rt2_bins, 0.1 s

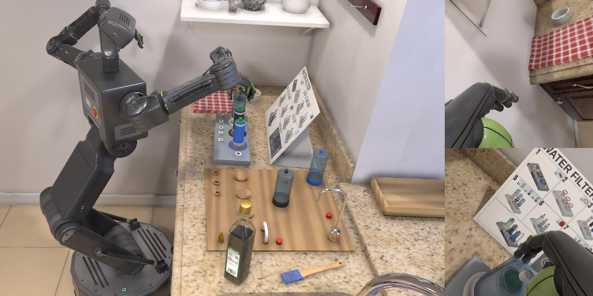R 554 -102 158, 0 -1 -100, 89 -46 0, 66, tips 15 6 125, 24 87 126, 7 87 125, -10 40 65, -22 40 58. L 260 404 250, 0 -1 -100, -100 0 0, 96, tips 15 12 123, 21 -106 124, 4 -106 125, -13 -107 122, -28 -104 102. Base. Camera -466 -1403 1022, 48 67 -57, 83 -55 7

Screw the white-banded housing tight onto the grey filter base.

0 128 128 128 128 129 167 80 128 128 128 128 128 128 128 128 128 128 128 128 128 128 128 128 128 128 128 128 128 0 128 128 128 128 128 128 128 128 128 128 128 128 128 128 128 128 128 128
